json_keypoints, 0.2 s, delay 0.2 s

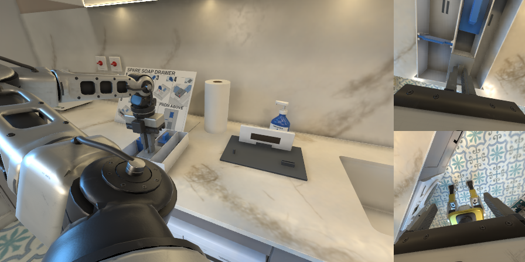R 278 -19 248, 0 0 -100, 0 -100 0, 110. L 116 607 70, 1 1 -100, 75 -66 0, 11. Head 68 27. Camera 74 84 388, 34 83 -45, 93 -38 0
{"right": {"points": [278.2, -19.2, 368.0, 278.3, 46.1, 248.2, 278.2, -83.9, 247.8]}, "left": {"points": [114.7, 605.9, 190.5, 127.1, 596.9, 70.4, 103.9, 617.3, 70.5]}, "head": [1.185, 0.471]}

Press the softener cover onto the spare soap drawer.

{"right": {"points": [278.3, -18.8, 368.2, 278.4, 46.5, 248.3, 278.2, -83.5, 248.0]}, "left": {"points": [114.8, 606.0, 190.5, 123.0, 600.5, 70.5, 108.0, 613.7, 70.5]}}
